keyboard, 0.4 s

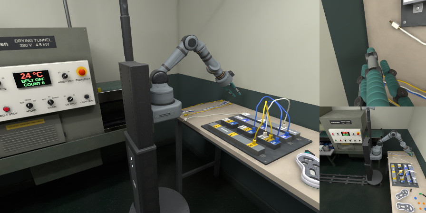R 553 379 1263, 68 71 20, -29 51 -81, 30. Base. Camera 1385, -2 34 94, 100 5 0

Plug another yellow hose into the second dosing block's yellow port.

> a29 f37 w100 i22 e8 l3
